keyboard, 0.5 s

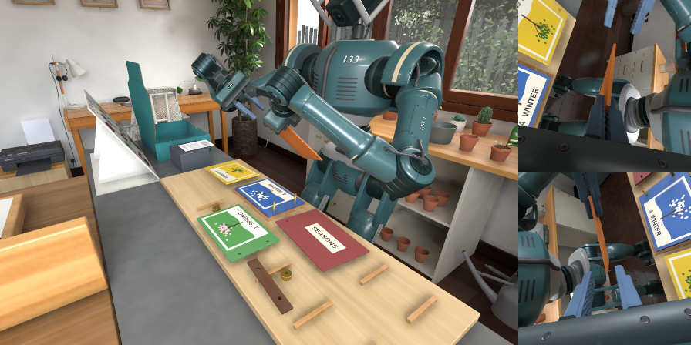R -9 194 850, 76 62 -22, -64 64 -42, 30. L 68 209 752, 8 61 79, 64 -64 43, 3. Base. Camera 423, -1 43 90, 100 1 0

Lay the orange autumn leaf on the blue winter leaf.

R> d6 f5 s4 L> d1 w1 e1 x3
